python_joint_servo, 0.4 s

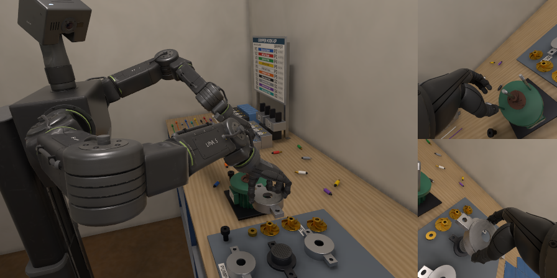R joints 108 68 -116 119 58 -57 62, 515 -274 208, 0 0 -100, 100 1 0, 68, tips 13 0 105, 20 81 106, 5 81 106, -8 36 48, -19 35 43. L joints 107 21 -112 102 64 -67 90, 551 20 222, -1 1 -100, -100 -1 1, 32, tips 13 -17 105, 20 -62 105, 6 -62 105, -8 -34 56, -18 -33 50. Torso joints 831. Base. Camera 285 -818 604, 17 91 -37, 97 -22 -9
right.servo_j([1.884, 1.187, -2.022, 2.084, 1.018, -0.998, 1.088])
right.gripper.move(0.068)
right.move_thumb(0.013, 0.000, 0.105)
right.move_index(0.020, 0.081, 0.106)
right.move_middle(0.005, 0.081, 0.106)
right.move_ring(-0.008, 0.036, 0.048)
right.move_little(-0.019, 0.035, 0.043)
left.servo_j([1.867, 0.371, -1.959, 1.786, 1.114, -1.175, 1.577])
left.gripper.move(0.032)
left.move_thumb(0.013, -0.017, 0.105)
left.move_index(0.020, -0.062, 0.105)
left.move_middle(0.006, -0.062, 0.105)
left.move_ring(-0.008, -0.034, 0.056)
left.move_little(-0.018, -0.033, 0.050)
torso.move(0.831)
base.move(0.000, 0.000, 0.000)

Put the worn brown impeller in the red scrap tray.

right.servo_j([1.789, 1.392, -2.096, 1.980, 0.981, -0.774, 0.860])
right.gripper.move(0.053)
right.move_thumb(0.015, 0.031, 0.102)
right.move_index(0.020, 0.065, 0.107)
right.move_middle(0.004, 0.067, 0.105)
right.move_ring(-0.008, 0.036, 0.047)
right.move_little(-0.018, 0.035, 0.043)
left.servo_j([1.738, 0.260, -2.006, 1.661, 0.996, -1.117, 1.648])
left.move_middle(0.005, -0.062, 0.105)
left.move_little(-0.018, -0.032, 0.050)
